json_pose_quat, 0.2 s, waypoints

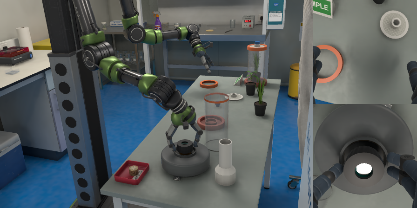R 526 -383 87, -1 -1 -100, -91 -41 1, 66, tips 0 -42 146, 12 41 146, -12 41 146. L 508 396 145, 47 2 -88, 10 -99 2, 126, tips 0 75 145, 12 -74 147, -12 -74 147. Camera 777 -1414 695, -29 88 -38, 95 29 -7
{"right": {"position": [0.526, -0.383, 0.087], "rotation": [0.006, 0.838, -0.545, -0.001], "gripper": 0.066, "thumb": [0.000, -0.042, 0.146], "index": [0.012, 0.041, 0.146], "middle": [-0.012, 0.041, 0.146]}, "left": {"position": [0.508, 0.396, 0.145], "rotation": [0.000, -0.968, -0.050, -0.245], "gripper": 0.126, "thumb": [0.000, 0.075, 0.145], "index": [0.012, -0.074, 0.147], "middle": [-0.012, -0.074, 0.147]}}

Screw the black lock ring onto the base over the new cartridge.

{"right": {"position": [0.528, -0.383, 0.087], "rotation": [0.003, 0.994, -0.108, 0.001], "gripper": 0.067, "middle": [-0.012, 0.042, 0.146]}, "left": {"position": [0.508, 0.395, 0.145], "rotation": [0.001, -0.968, -0.050, -0.244]}}
